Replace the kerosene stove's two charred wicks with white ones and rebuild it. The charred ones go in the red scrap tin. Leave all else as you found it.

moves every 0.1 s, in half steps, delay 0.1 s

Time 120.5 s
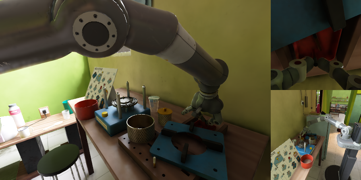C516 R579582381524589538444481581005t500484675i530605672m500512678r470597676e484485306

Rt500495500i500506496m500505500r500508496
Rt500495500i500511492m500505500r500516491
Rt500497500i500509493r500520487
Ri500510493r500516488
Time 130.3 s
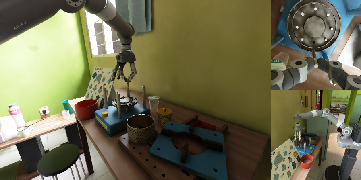C516 R483539442495600502413494550000t500487675i530594676m500510677r470594676e453453348

R502546500
R502528498t500524487m500461475
R500512498t500519491i500497501m500468482r500497501
Rt500514494i500494502m500476488r500494502
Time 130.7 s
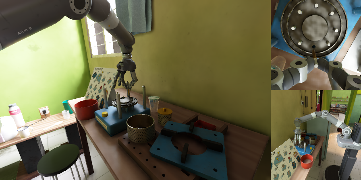C516 R483550442495600503413494550000t500487675i530594676m500510677r470594676e455457349

R500500500t500511495i500496501m500480490r500496502
Ri500499500r500500501
Rt500512495i500503499r500503499
R502506500501500504500
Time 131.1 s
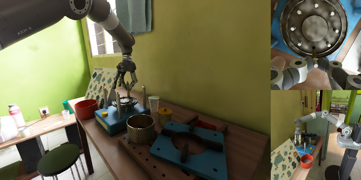C516 R483550442495600503413494550001t500486675i530590678m500510678r470592678e455457349

R502512500503500505500
R502516500503500505500
R500516498
R500516500500500502500i500501499r500501499
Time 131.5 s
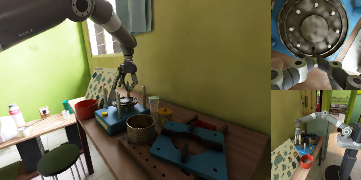C516 R484553442492600505414491549001t500486675i530593677m500510678r470593677e457459349

R500514500
R500510500
R500508500
hold
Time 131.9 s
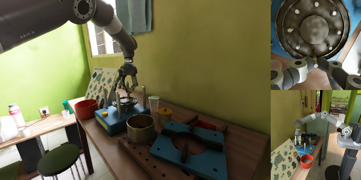C516 R483556442491599505414490549001t500486675i530594676m500510678r470594676e458460349

R500502500
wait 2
R500502500t500506498m500489496
Rt500501500m500499500
Rt500499500m500501500
R500504498m500499500
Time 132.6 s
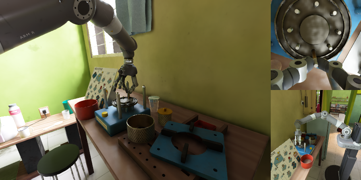C516 R483556442491599505414490549003t500485676i530594676m500511678r470594676e458460349

Rt500501499
R500502500i500502499m500499499r500502499
Rt500501500i500504498m500500499r500504498
hold
Rt500501500
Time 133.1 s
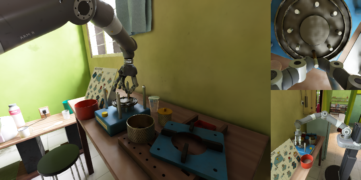C516 R483557442491599505414490549005t500484675i530595675m500513678r470595675e458461349

Rm500499499
Ri500527483m500496499r500527483
Rt500506498i500523487m500489496r500523487
Rt500511496i500511494m500482492r500510494
Rt500513495i500492505m500480491r500494504
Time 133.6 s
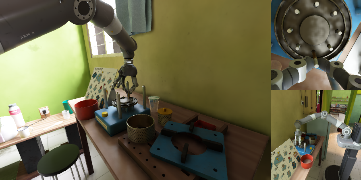C516 R483557442491599505414490549004t500485675i530616664m500512678r470617664e458461349

Ri500492506r500493506
Ri500492505r500498501
Rt500512495i500492505r500501499
Ri500492505r500498501
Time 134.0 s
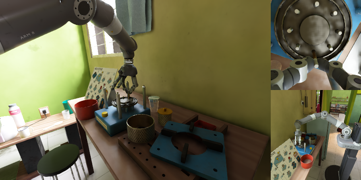C516 R483557442491599505414490549001t500486675i530610668m500511677r470609669e458461349

Ri500492505r500494504
Ri500493504
R500500500
R500502500
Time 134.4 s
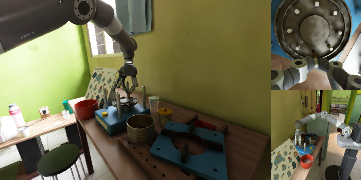C516 R483557442491599505414490549001t500486675i530601674m500511677r470605672e458461349

R502506500
R502508500
R502510500t500515493i500499500m500476488r500501499
R500512500t500518491m500472485
R500514500t500520490i500499500m500468482r500500499
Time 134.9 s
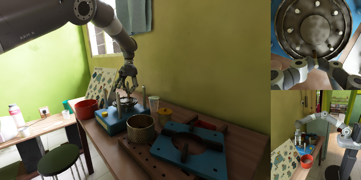C516 R484557442491599505414490549001t500487675i530598675m500511677r470603673e458461349

R500516500t500522488i500498501m500465479r500498501
Rt500525487m500461476r500496502
Rt500526486i500498501m500459474r500495503
Rr500496502
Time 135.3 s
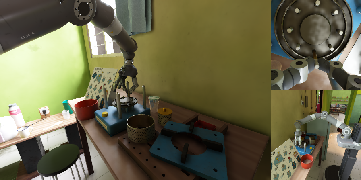C516 R484557442491599505414490549000t500488674i530596676m500511677r470601674e458461349

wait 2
R502516498r500498500
R502518498
R502520498t500525487r500498501
R502522498
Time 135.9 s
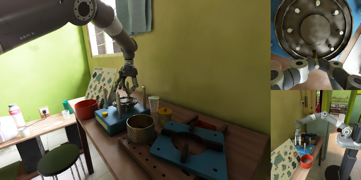C516 R484558442491599505414490549000t500488674i530595676m500511677r470596676e458461349

R500516500m500465477r500498501
R500506500t500520490i500499500m500468480
R500504498t500499503i500530480m500501503r500529481
R500506500m500505503
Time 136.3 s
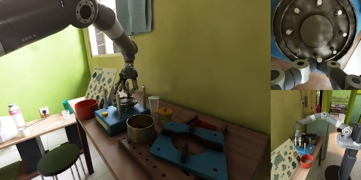C516 R484561442491599505414490549000t500490673i530595676m500506676r470595676e459463350

Rt500501502
R500500500t500504498i500508494m500491496r500507494
Rt500513493i500498502m500476488r500499500
R500494500t500509495m500481491r500499501
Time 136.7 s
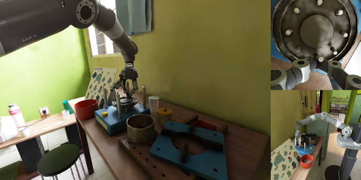C516 R484562442491599505414490549000t500490675i530624657m500509678r470623658e459463350

R500486502t500499498i500499501m500496496r500501499
R501474504t500490500i500503497m500509500r500503498
R501462504t500488501m500513501
R500452498502500498500r500502498
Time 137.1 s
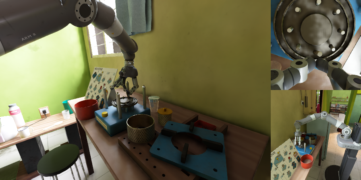C516 R484559442491599505414490549000t500488674i530622659m500509676r470623659e459462350

R494448491505502495500t500494501
R491460486510506490500m500502500
R487482480517508484500
R482498477522510479500t500501500m500499500
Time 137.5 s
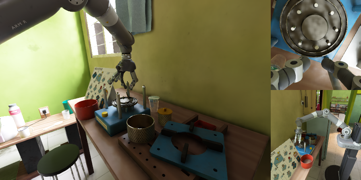C516 R483549440498599511415493551019t500478676i530624657m500520678r470625657e456453345

R480502476522510479500t500501500
R481502478518508481500
R488502482515506486500
R491502490512504491500
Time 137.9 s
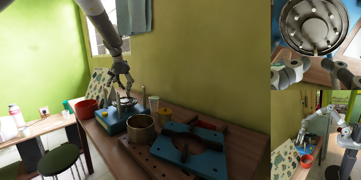C516 R479549436514596525417497556017t500479676i530624657m500519678r470625657e450439334

R494502493507502494500
R497500495
R500500498502500498500
hold
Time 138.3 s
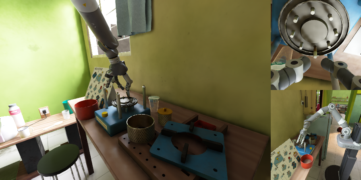C516 R478549435518594529418498558017t500479676i530624657m500519678r470625657e447435331

R500500500
hold
R500504502
R501512504
R503518505
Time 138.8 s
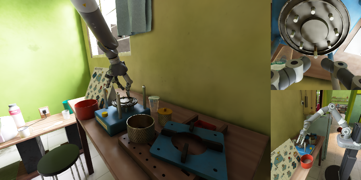C516 R479550435519594530418498558017t500479676i530624657m500519678r470625657e447435331

R504520507
R504520507
R503520505498500500500
R505518505
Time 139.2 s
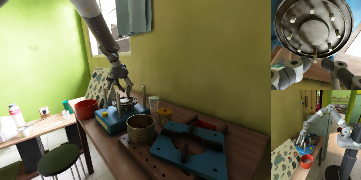C516 R479554436519594529418498558017t500479676i530624657m500519678r470625657e448437334

R503516505e511512504
R500510502
hold
hold
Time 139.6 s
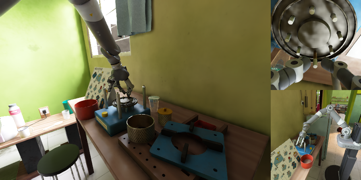C516 R480557437518594529418498558017t500479676i530624657m500519678r470625657e450440335

R500500500
hold
Rt500504500m500495500
hold
Rt500505500m500495500
Rt500505500m500495500
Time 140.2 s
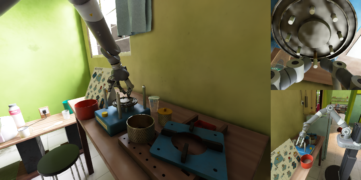C516 R480557437518594529418498558012t500481676i530624657m500516678r470625657e450440335

Rt500504500m500495500
Rt500505500m500495500
Rt500506497i500499501m500489495r500499501
Rt500517492i500494505m500474486r500494505
Rt500526485i500493506m500460474r500493506
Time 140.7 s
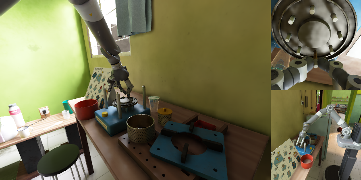C516 R480557437518594529418498558004t500485676i530624657m500512679r470625657e450440335

Rt500527485i500492506m500459473r500493506
Rt500527485i500492506m500459473r500492506
Ri500492506r500492506
Ri500492505r500492506
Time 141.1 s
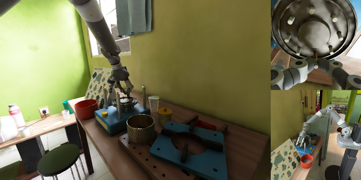C516 R480558437518594529418498557001t500487675i530616664m500511677r470617664e450440335

Ri500492505r500492505
Ri500492505r500492505
Ri500492505
Ri500492505r500494504
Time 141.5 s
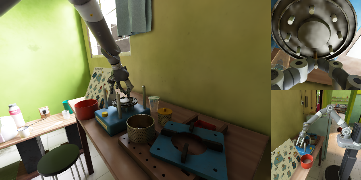C516 R480558437518594529418498557000t500487675i530606670m500511677r470606671e450440335

R502496498i500491504r500495503
R502494498
Ri500495502r500499500
hold
